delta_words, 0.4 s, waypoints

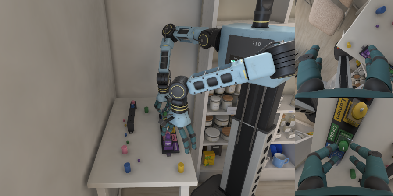R 76 648 1067, 1 100 0, -92 1 -39, 29, tips 18 -22 131, 19 23 131, -19 22 131, -19 -22 131. L 99 499 606, 0 100 0, -59 0 81, 112, tips 19 66 131, 19 -66 131, -19 -66 131, -19 66 131. Base. Camera 741, -2 46 89, 100 4 0

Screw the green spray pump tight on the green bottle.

R near 1 ccw 1 close 5t500504500i500496500m500495500r500504500 L tipaway 0 B500500500
